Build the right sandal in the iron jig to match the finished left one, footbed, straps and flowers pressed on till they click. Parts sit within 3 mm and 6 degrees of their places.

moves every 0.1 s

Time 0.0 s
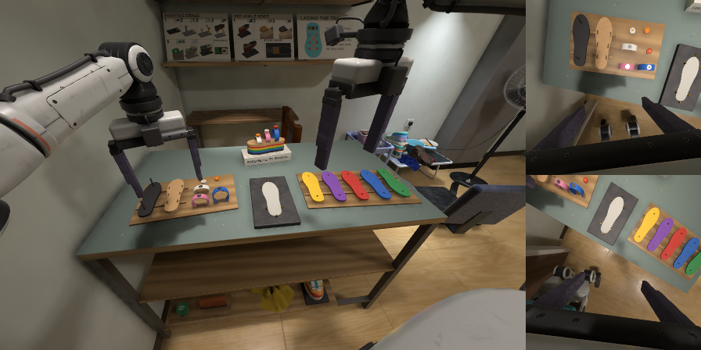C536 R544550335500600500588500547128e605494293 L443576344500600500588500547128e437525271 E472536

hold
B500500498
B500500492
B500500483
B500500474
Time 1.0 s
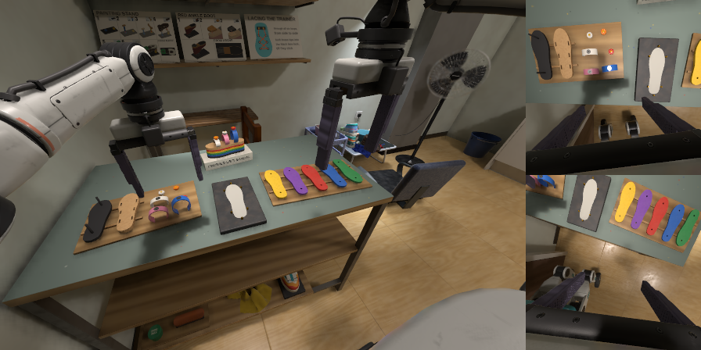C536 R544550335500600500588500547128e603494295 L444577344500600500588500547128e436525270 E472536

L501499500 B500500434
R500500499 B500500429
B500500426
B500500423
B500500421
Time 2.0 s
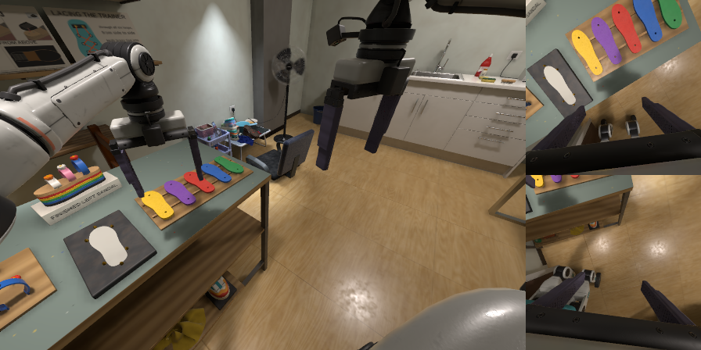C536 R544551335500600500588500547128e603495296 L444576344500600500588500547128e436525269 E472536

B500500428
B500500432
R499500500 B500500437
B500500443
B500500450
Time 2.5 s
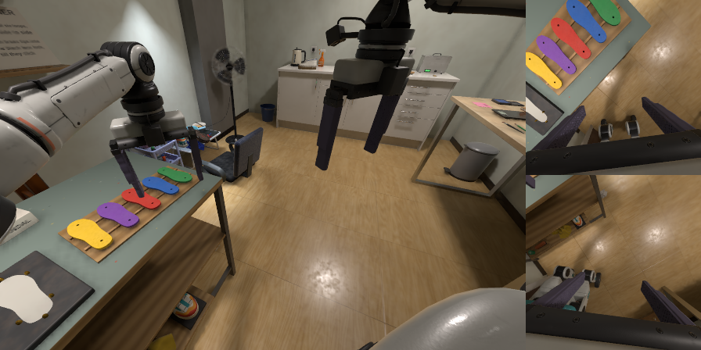C536 R544551335500600500588500547128e604495295 L444576344500600500588500547128e437525270 E472536

L499500500 B500500457
B500500464
B500500471
R499500500 B500500480
L499500500 B500500488
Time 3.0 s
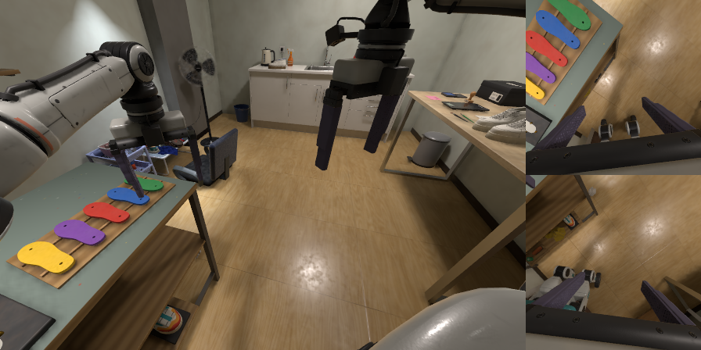C536 R544551335500600500588500547128e605494293 L444576344500600500588500547128e437525271 E472536

B501500497
R499500500 B505500508
B511500520
B519501532
R498500502 L498502500 B525501543
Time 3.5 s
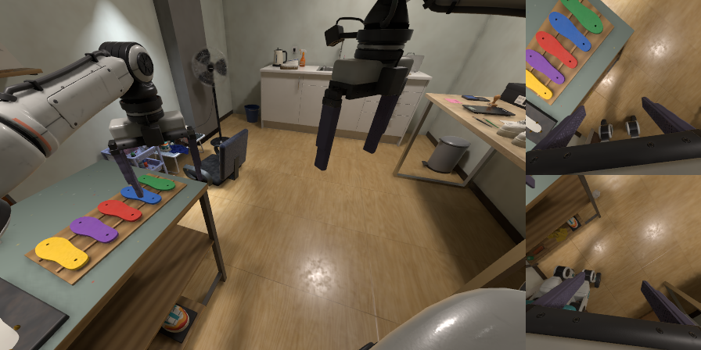C536 R544551335500600500588500547128e607494290 L443576344500600500588500547128e438525271 E472536

B531501553
L498500500 B536502561
R499500500 L499500500 B540503567
B542503572
B543503575
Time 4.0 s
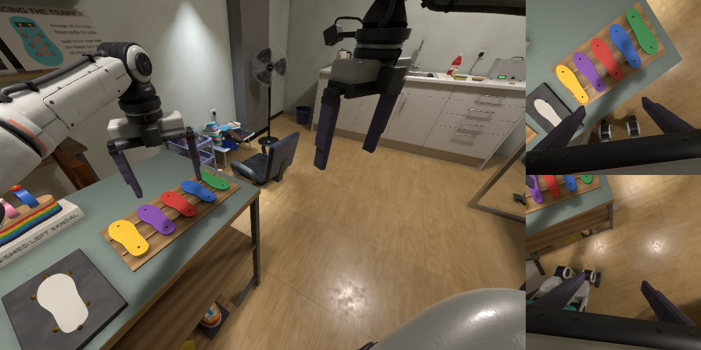C536 R543550335500600500588500547128e608494288 L443576344500600500588500547128e438525271 E472536

B543503575
B542503573
B540503569
B537502564
B533502556
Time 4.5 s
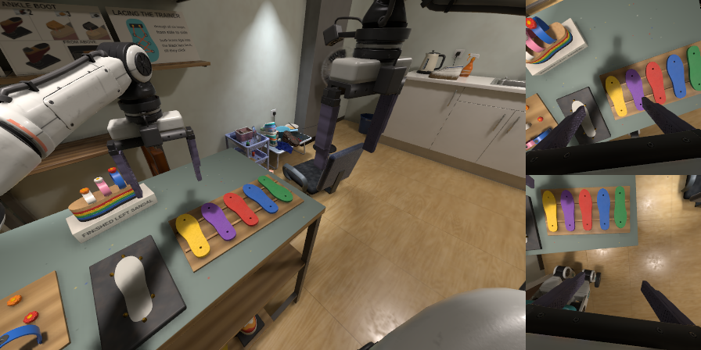C536 R543550335500600500588500547128e607494289 L443577344500600500588500547128e438525271 E472536

B527501547
B521501537
B514500526
R502500499 L501499500 B508500513
L502499500
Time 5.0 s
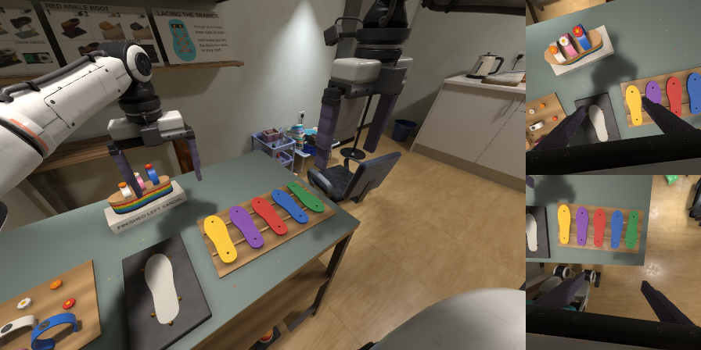C536 R544551335500600500588500547128e605494293 L443577344501600500588500547128e436525271 E472536

hold
hold
hold
hold
hold
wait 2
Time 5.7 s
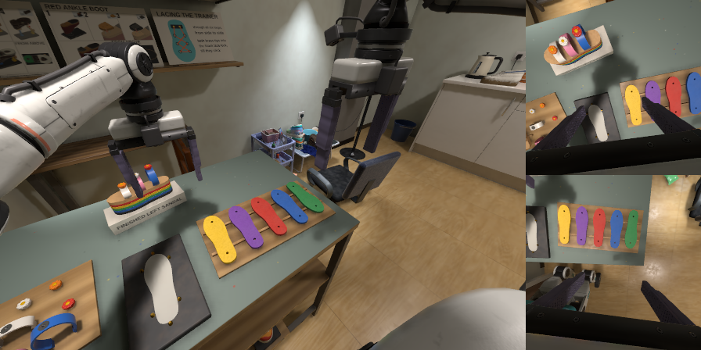C536 R544551335500600500588500547128e605494293 L443576344500600500588500547128e436525271 E472536

R501500500500502501500
R502500499499505503500
R503500499498507505500
R504500499498510507500
R504500498497513509500e515513493
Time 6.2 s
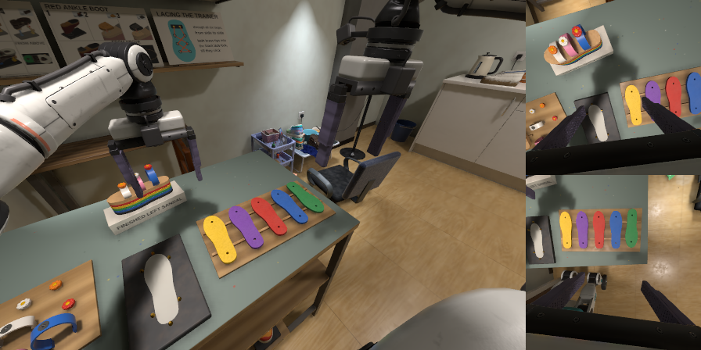C536 R545550335492600498593508537128e609498292 L443576344500600500588500547128e436525271 E472536

R503501496495515511500e517515492
R502501496493517513500e518521493
R500502496491518514500e519526494
R496502495489519515500e518530496
R491501493487519516500e517535498
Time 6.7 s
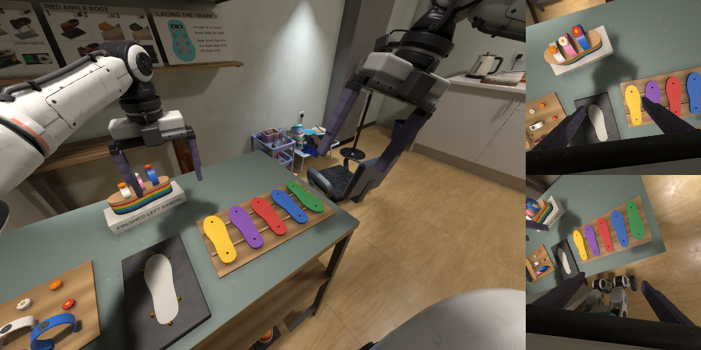C536 R546551333469595492595532506128e619511288 L443576344500600500588500547128e436525271 E472536

R486500492485518518500e514539500
R482499491482516518500e510543504
R476496490479514518500e504542509
R471493488477511517500e498542514
R468491486477507515500e492543517 Le500501500
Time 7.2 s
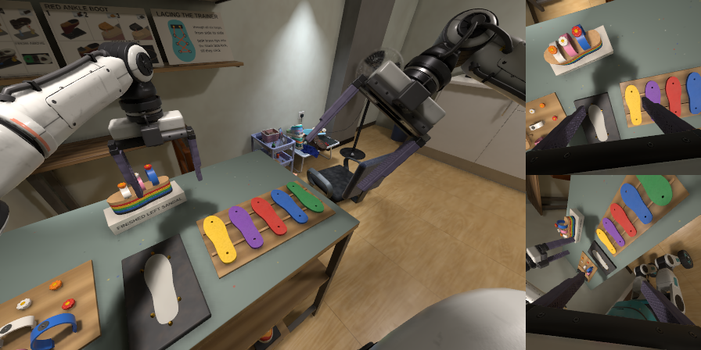C536 R533549327432569476572556459128e623534292 L443576344500600500588500547128e436525271 E472536

R469494488480502512500e488539520
R473502493489496507500e483532522
R480515499500492501500e481523522
R486527506509489496500e481513521
R490534511515487493500e480507521
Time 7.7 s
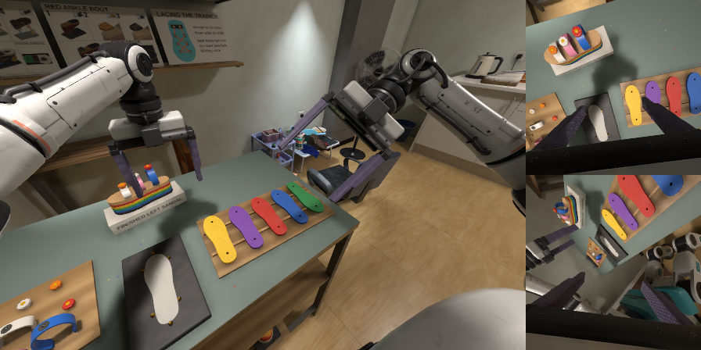C536 R520554325430560461571556458128e614550304 L443576344500600500588500547128e436526271 E472536

R493535513518485492500e480502520
R494532514518484490500e480498519
R496528515518484489500e479494519
R497524515518485489500e480492517
R499520516517485488500e480490516
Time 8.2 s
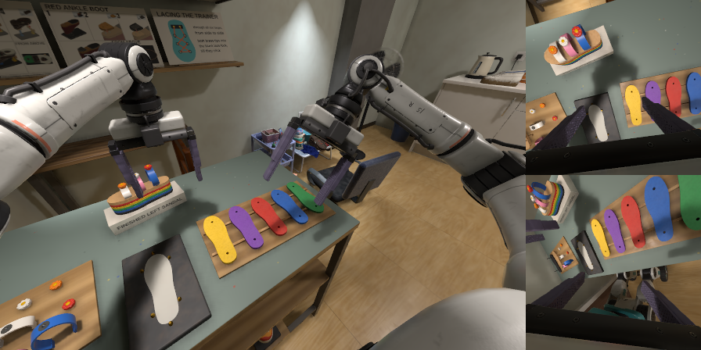C536 R517571333455583467588548500128e602549315 L443577344500600500588500547128e436526271 E472536

R501515518516486488500e482486514
R502511519515487488500e483485512
R504507518515488488500e485485510
R505504518514489488500e486484509
R505501517512491489500e487485506
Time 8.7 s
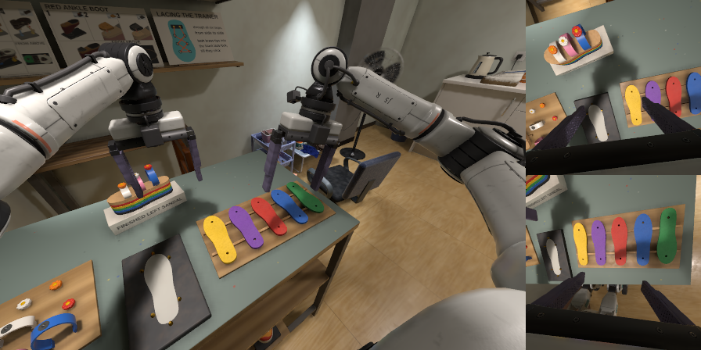C536 R519577342480597483592524531128e592540321 L443577344500600500588500547128e436526271 E472536

R505499515510492490500e489485505
R505498513508493492500e491489504
R505497511507495493500e493493503
R504497509505497495500e495494502
R502498505503498497500e497495501
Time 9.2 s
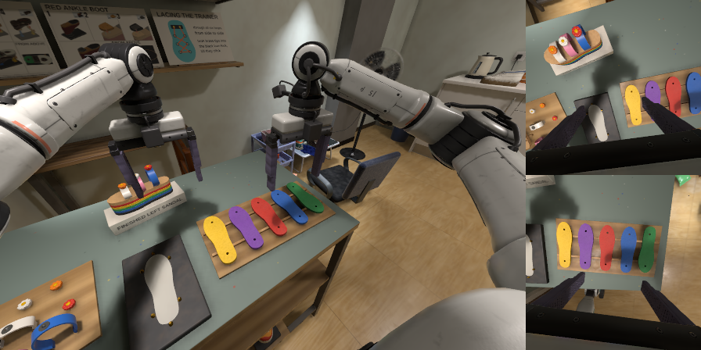C536 R521576350499600499589502546128e588535324 L443577344500600500588500547128e436526271 E472536

R501499502e499497500
hold
R500500500500500500500
hold
R500500500
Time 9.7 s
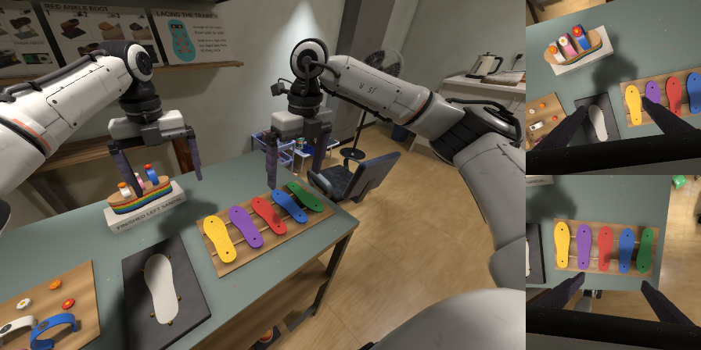C536 R522575350500600500588500547128e587534324 L443576344500600500588500547128e437525271 E472536

E508503
E532513
E565527
E595539
E612545
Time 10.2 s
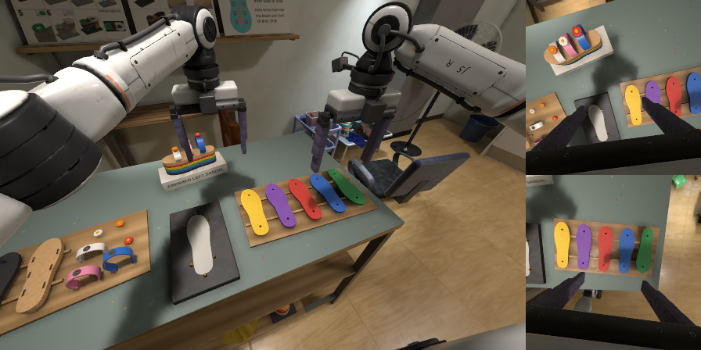C543 R556573340500600500598500519128e611531296 L479574357500600500598500520128e452523289 E489543

E609544
E587535
E552521
hold
hold
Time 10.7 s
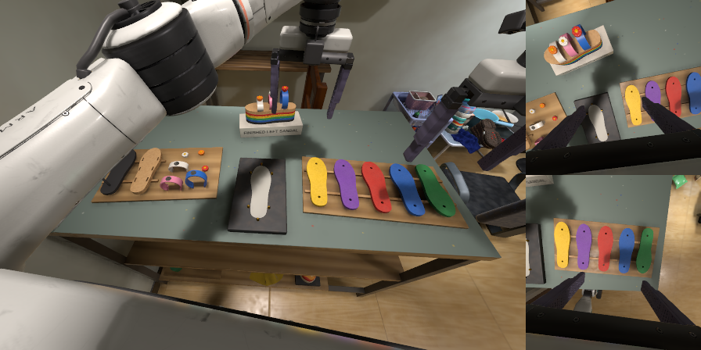C551 R592570315500600500599500483128e627528254 L526571358500600500599500483128e476520305 E510551

hold
hold
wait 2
R505512503500499500460e502497496 L493502499500500500460
R511525506500498500460e504502493 L484504498500499500460
R516537509500498501460e504511494 L472506498500499500460
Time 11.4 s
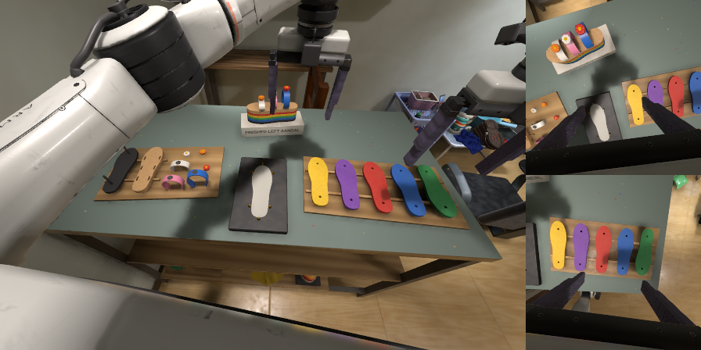C551 R595576316500600500599500484128e628529252 L523572358500600500599500483128e469522309 E510552

R519547511500498501500e504516494 L463508496500499500500
R521550512501498501460e503516494 L454510494499498500500e440512513
R519548511502497501460 L447511493498497500500
R512540507501498500472 L444512493
R505529504 L444512494499498500500e444504498
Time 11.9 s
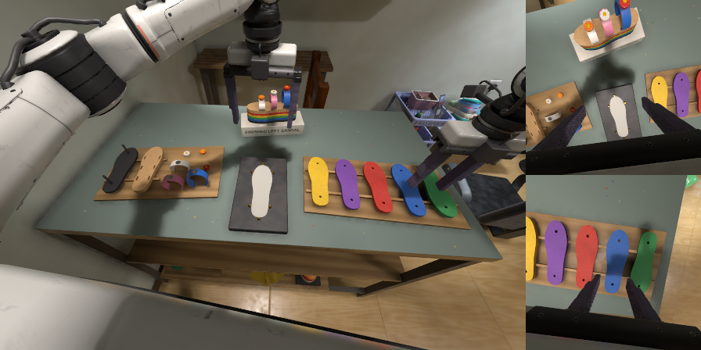C551 R604601321497600500599503488059e629537250 L498577355500600501599500487118e437529315 E510552

R501515502 L445512494499497501460e445500492
R500504500501500500500 L445511493499497501469e448504488
R500500500 L445512493499498500500
L445512494499498500500
L445511494499498501500
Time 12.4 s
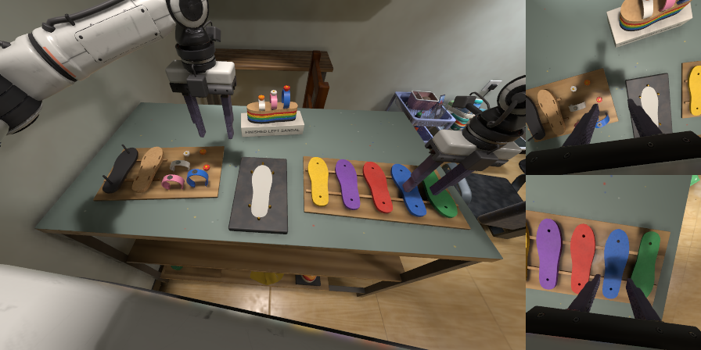C551 R605605322498600501599502488059e629538250 L467584351500600500600500491065e408532308 E510552

L445512494499498501500
L445512494500497501500
L446512494500497501500e464502473
L446512493
L446511493499498500500
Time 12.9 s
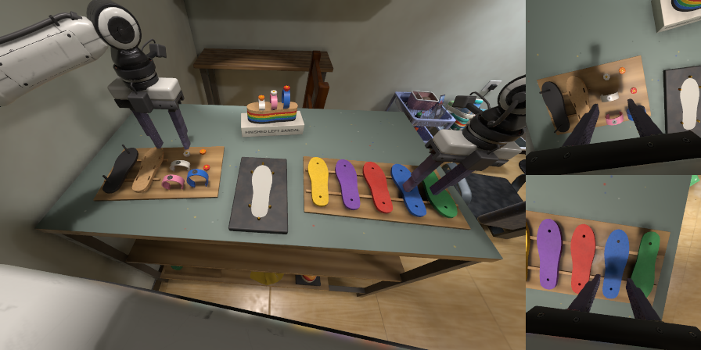C551 R604605322498600501599502488059e629538250 L437591348499600500600501495065e387535293 E510552

L445512494500497500500
L445512494500497501500
L446512494
L446512494500498501500
L447512494500497501500
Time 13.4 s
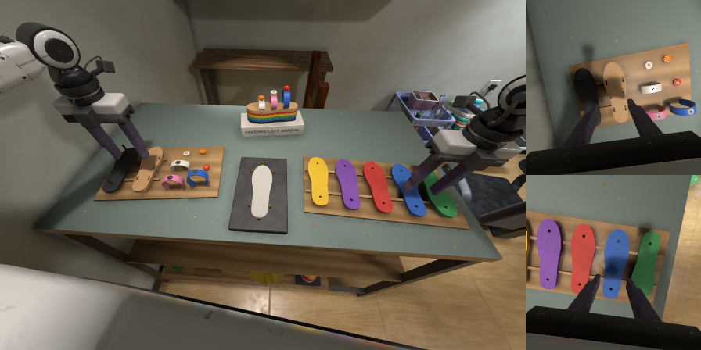C551 R604605322498600501599502488059e629538250 L406598344499600500600501500065e374537277 E510552

L452512495500497500500
L468516496
L484519498
L495513500
L499505500
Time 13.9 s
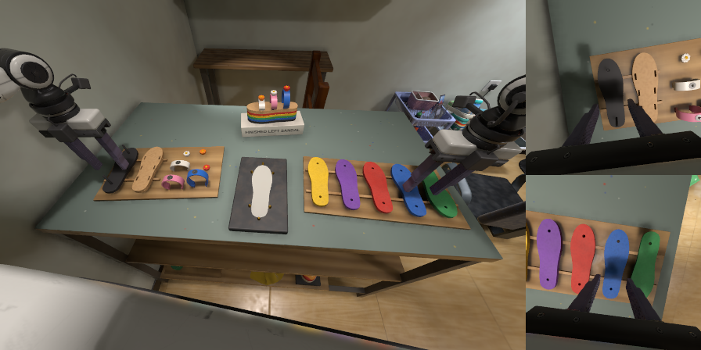C551 R605605322498600501599502488059e629538250 L391606343499600500600501502065e370537271 E510552

hold
hold
L501509498501499500488
L502517497
L502519498
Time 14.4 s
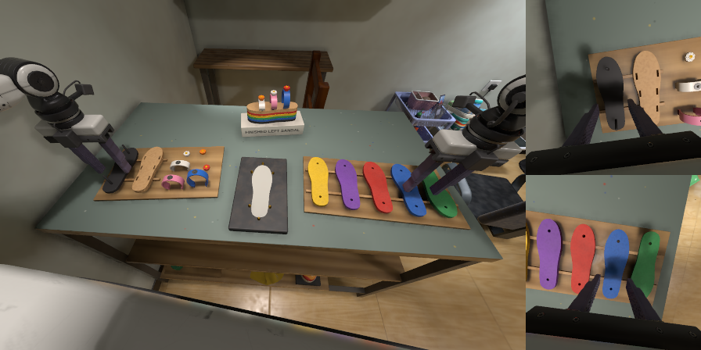C551 R604605322498600501599502488059e629538250 L391610342499600501600501503065e370538270 E510552

L501515500
L500508500
L500503500
hold
L500500500500500500460
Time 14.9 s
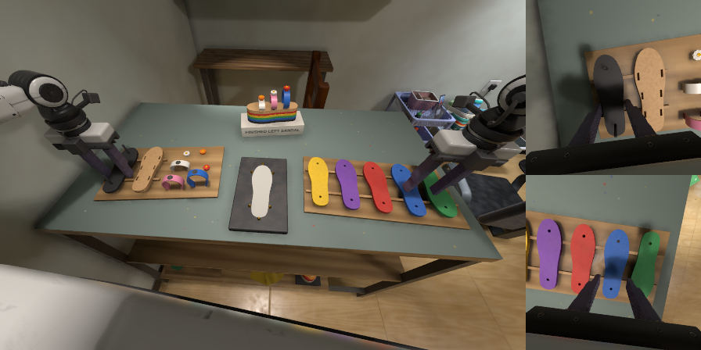C551 R604605322498600501599502488059e629538250 L392614342499600501600501503053e370539270 E510552

L500500500500500500460
L500499500500500500490
L500499500500500500490
L500497500500500500490
L500486500
L501473500
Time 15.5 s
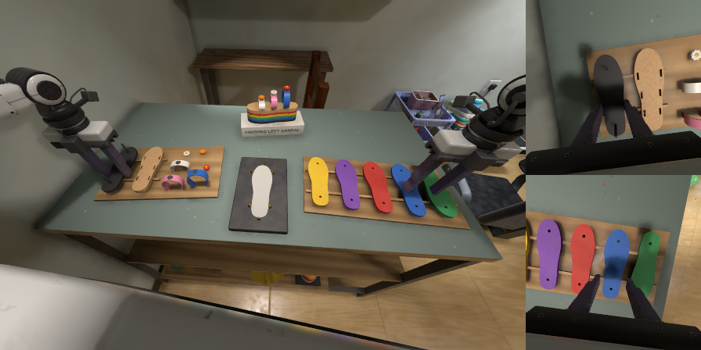C551 R605605322498600501599502488059e629538250 L392611342499600501600501503048e370538270 E510552

L505465499
L511463498
L525470496
L540480493499501500500
L549490491499502500500e506497514
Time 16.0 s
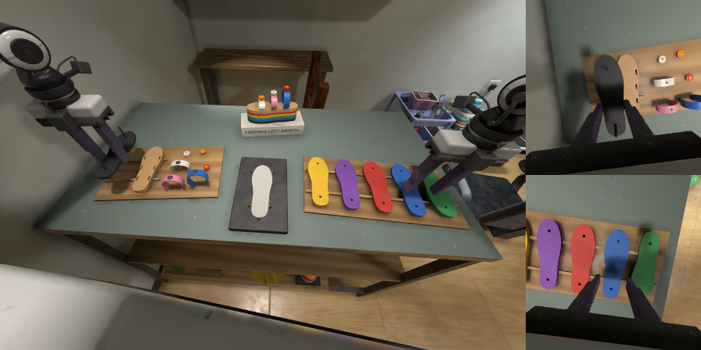C551 R605605322498600501599502488059e629538250 L403595340499600501600501503048e371537272 E510552

L553497490
L555500490500501499500
L555501490500502499500
L554500490
L554500490499502499500
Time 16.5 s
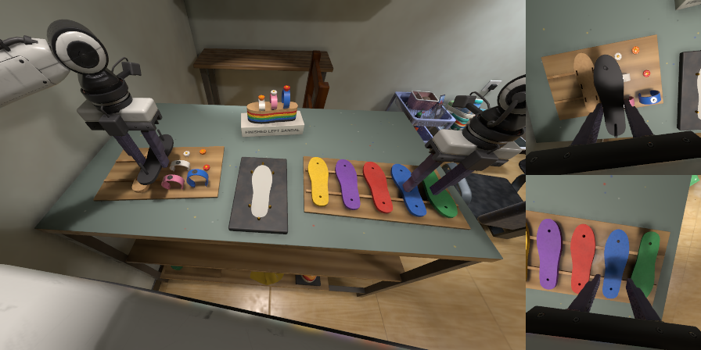C551 R604605322498600501599502488059e629538250 L430594335499600501600501500048e378537284 E510552

L555500490
L555500491500502500500e527501529
L554500490e531499529
L554500490500501499500e535501528
L554500490500502499500e539502527
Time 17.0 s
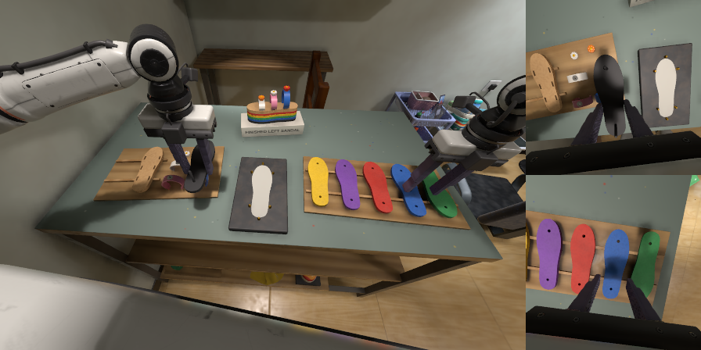C551 R604605322498600501599502488059e629538250 L463594329499600500600501497048e395538301 E510552

L554501491e541500525
L554501491500502499500
L553502490
L543512492500501499500
L530522495
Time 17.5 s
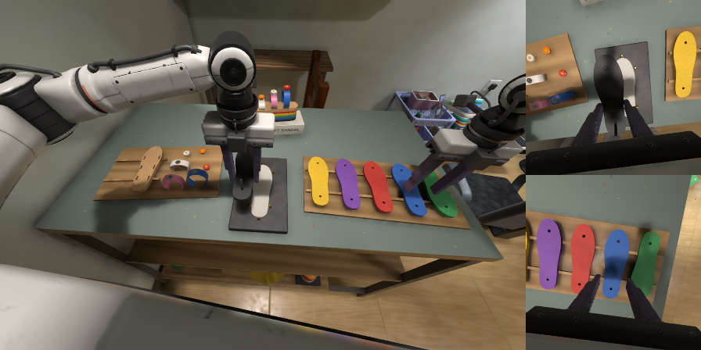C551 R604604322498600501599502488059e629538250 L491596324499600500600501494048e419539312 E510552

L515526497500501499500
R500500500 L504524499
L500515500
hold
L500500500
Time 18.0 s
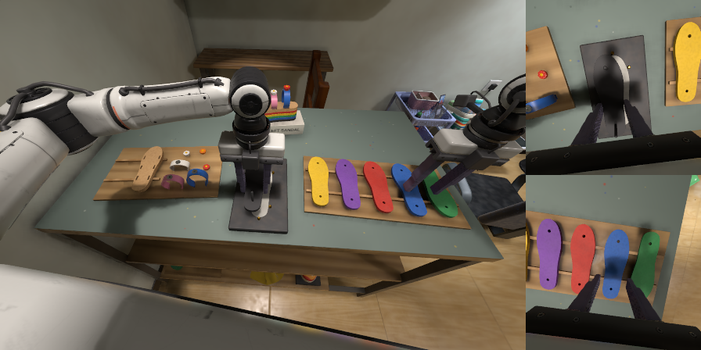C551 R605604322498600501599502488059e629538250 L495606323499600500600501493048e422544312 E510552

hold
R500502500 L501500500
R499511500500500499500 L508504500
R499520501500500498500 L514509500501500500500
R499521501 L511510500
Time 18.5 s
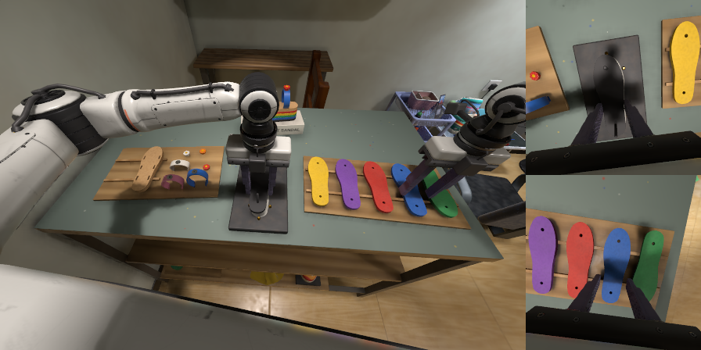C551 R604610322499600501599501488059e629540250 L499609323499600500600501493048e425545313 E510552

R500516500500500500460 L504508501
R500508500500500500460 L501508500
R500502500500500500460 L500509500500499499515
R500500500500500500460 L500506500
R500500500500500500490
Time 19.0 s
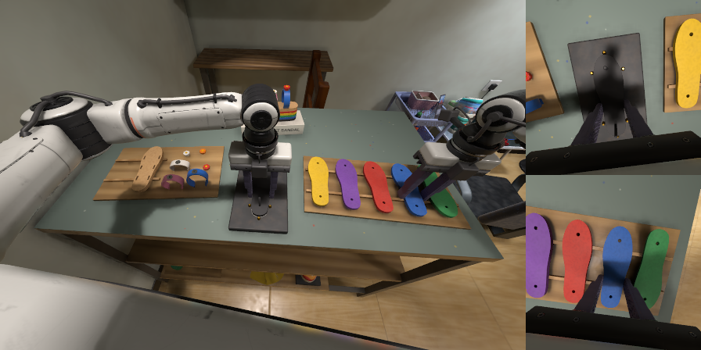C551 R604613322499600500599501488046e629541251 L500612323500600500600500494048e425548312 E510552

R500500500500500500490
R500500500500500500490
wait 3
R499498500
R493489500
R484481500 L500497500
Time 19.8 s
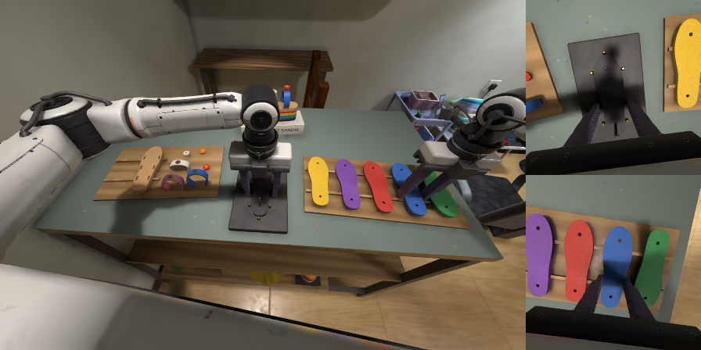C551 R603611322499600501599501488046e628541251 L500612323500600501600500494063e425548312 E510552

R467483499 L500485500
R452489499500499500500 L499472500e499484502
R444492500 L494464501e497478502
R443493500500499500500 L484463504500500501497
R443493499 L468473507
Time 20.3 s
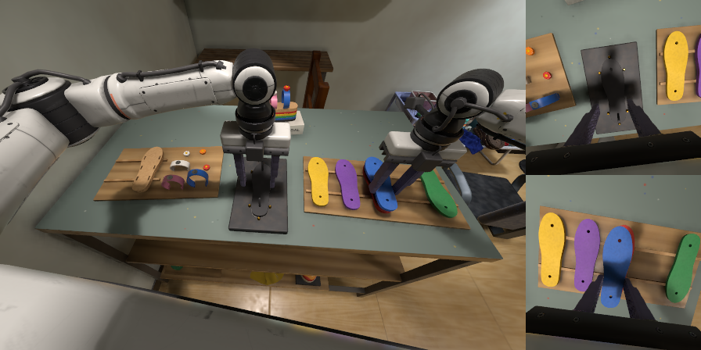C551 R577605322500600501599500489046e622540261 L496598324500600501600500494063e423540313 E510552

R443492499500499500500 L453486510500498500500
R442492500499498500500 L446495512
R443492500e470495530 L444499512499498501500
R444492499500499501500 L444500512499498501500
R443493499 L443500512499498501500
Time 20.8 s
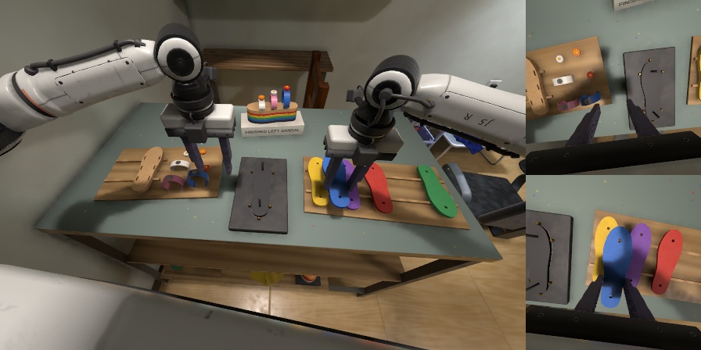C551 R546601321501600500600499492046e607538278 L467594330500600500600500497060e399539303 E510552

R443493500500499501500 L443500513500498501500
R443492500 L444500513500498501500
R446492499500499500500 L444500512500498501500e473495474
R450494499 L443499513500498501500e475493474
R463499499501499501500 L443499513500498501500
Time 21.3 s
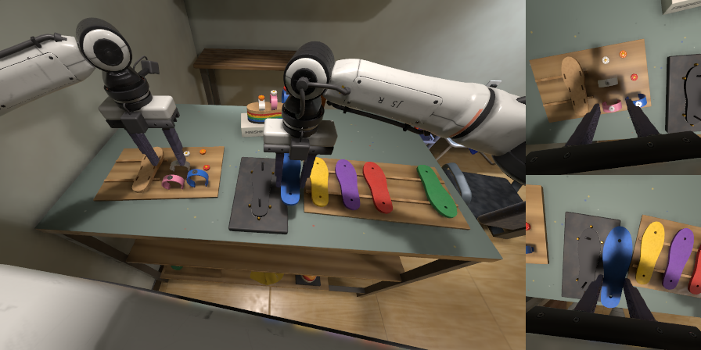C551 R515597321501600499600499493046e583536290 L436593337499600500600501501060e381536287 E510552

R477503500 L445501512
R489503501 L453509510500498501500
R497502500 L462518508
L478524505
L493525502
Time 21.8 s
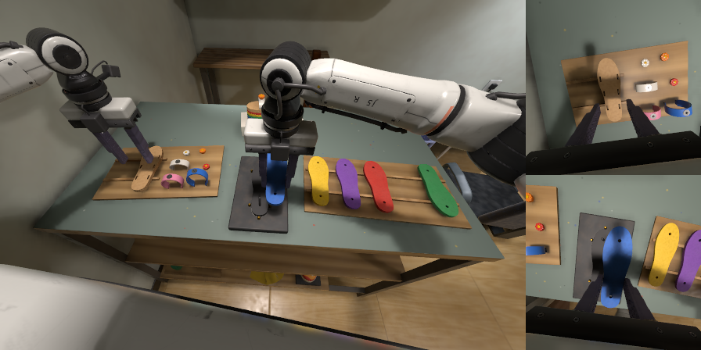C551 R509597321500600500600500494046e578536292 L413600342499600499600501503060e375537279 E510552

L499515501
hold
hold
L500500500
hold
R494501500
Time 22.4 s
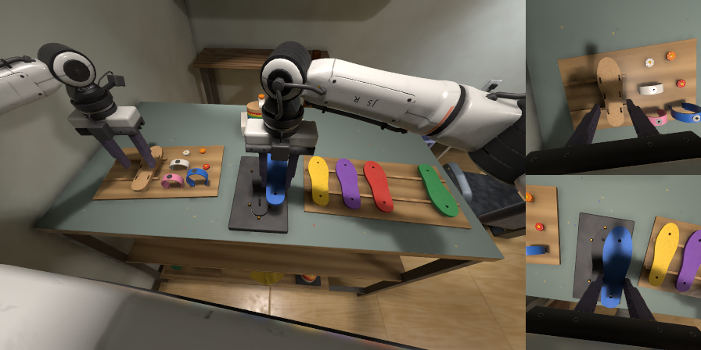C551 R509597321500600500600500494046e578536292 L413604343498600500600502503060e375538278 E510552

R483502501
R477504501
R480505501
R488506501500499500500
R495507501
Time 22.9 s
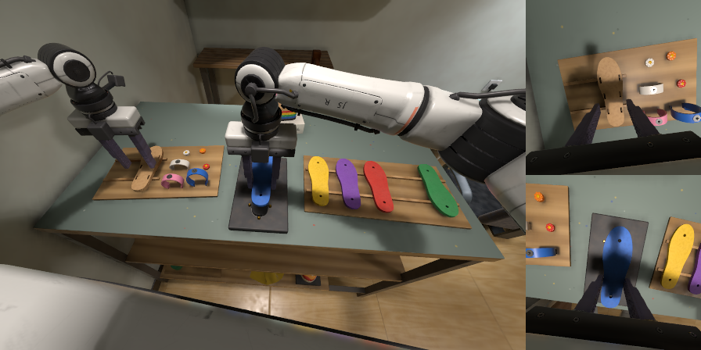C551 R500599321500600500600500494046e569537293 L413604342498600500600502503060e375538278 E510552

R499510500
R500515500
R500519500
R500521500
R500516500500500500516
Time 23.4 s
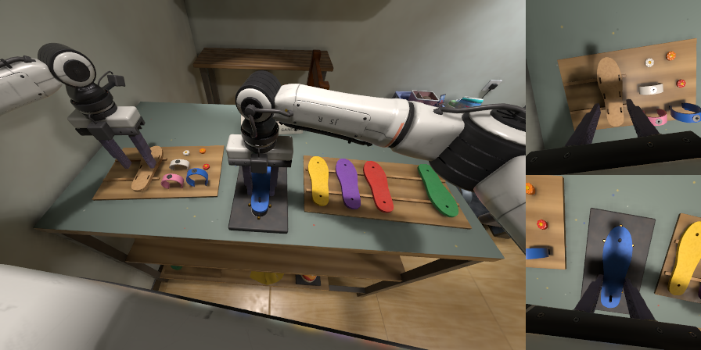C551 R500608322500600500600500495046e569541293 L413604342498600500600502503060e375538278 E510552

hold
hold
hold
hold
hold
R502493501500502500500
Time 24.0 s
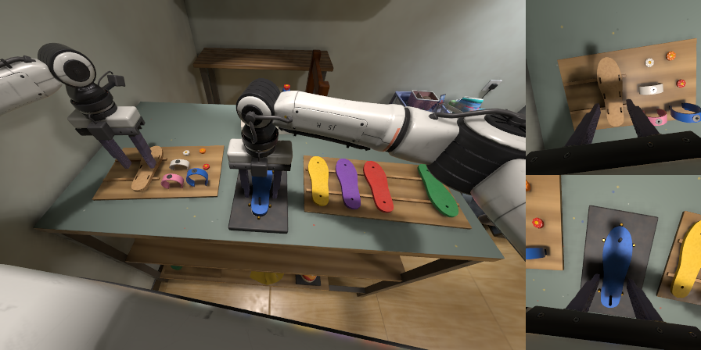C551 R500610321500600500600500495062e569542293 L413604342498600500600502503060e375538278 E510552

R506481501500505500500
R518479502500513500500
R535488503500525500500
R546496505500534500500
R549498505500536500500
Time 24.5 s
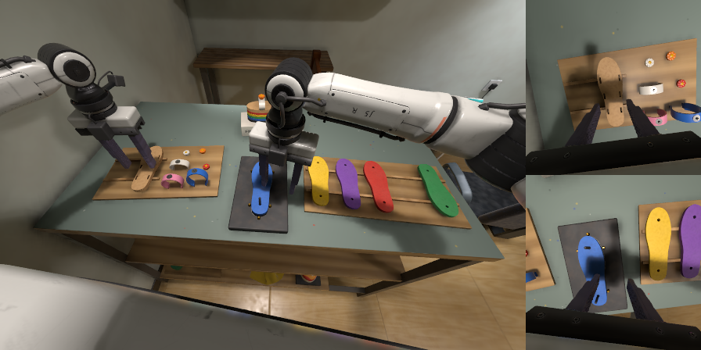C551 R514603323500600500591500459062e581539291 L413604342499600500600501503060e375538278 E510552

R549499505499536500500
R550499505499537500500
R550499505500537500500
R550498505500536499500
R549498506499536499500
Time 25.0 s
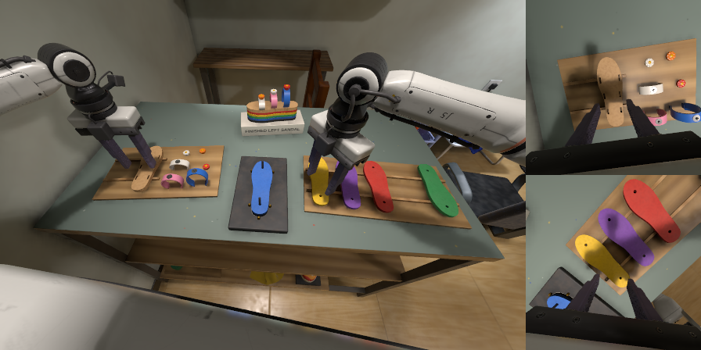C551 R542602326500600500543500410062e602539281 L413604343499600500600501503060e375538278 E510552

R549498506500536500500
R550499505500536500500
R550499505500536500500
R549499506500536500500
R549499506500536499500
